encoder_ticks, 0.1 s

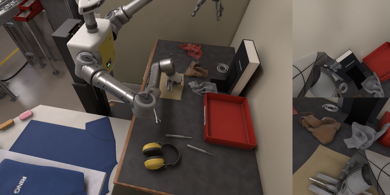R joints 76 42 -80 120 58 -71 104, 557 24 934, -31 26 -91, 95 5 -31, 1, tips 18 39 123, 19 63 124, 7 49 68, -11 47 60. L joints 116 44 -63 83 84 -99 64, 673 56 1408, 0 0 -100, -100 0 0, 104, tips 9 10 133, 25 -112 135, 6 -113 135, -11 -113 131. Torso joints 716. Base. Camera 561 -837 1820, -14 61 -78, 98 21 -1
2907,2524,1137,3419,2708,1243,3226,1,18,39,123,19,63,124,7,49,68,-11,47,60,3367,2550,1334,2994,3006,923,2773,104,9,10,133,25,-112,135,6,-113,135,-11,-113,131,716,0,0,2048

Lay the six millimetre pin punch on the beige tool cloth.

2907,2524,1137,3418,2708,1243,3226,7,17,33,123,18,69,124,7,47,75,-11,46,66,3367,2550,1334,2994,3006,924,2773,104,9,10,133,25,-112,135,6,-113,135,-11,-113,131,716,0,0,2048
